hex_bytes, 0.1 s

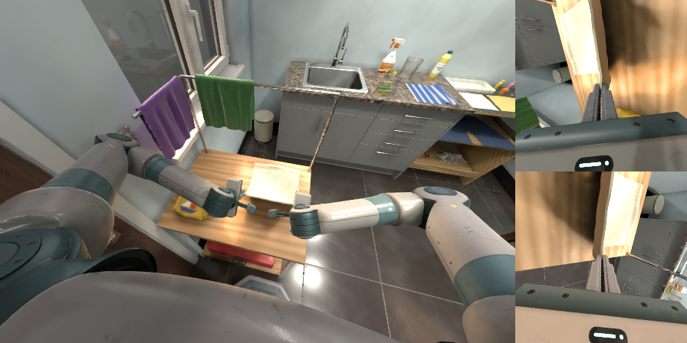R 158 639 323, 15 80 59, 19 -60 77, 3. L -70 640 380, 15 80 59, -19 61 -77, 4. Base. Head 14 52. Camera 1620, 0 79 61, 100 0 0

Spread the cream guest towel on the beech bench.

80476481D80F801801FF080589A8197ED802800F53800800800800800
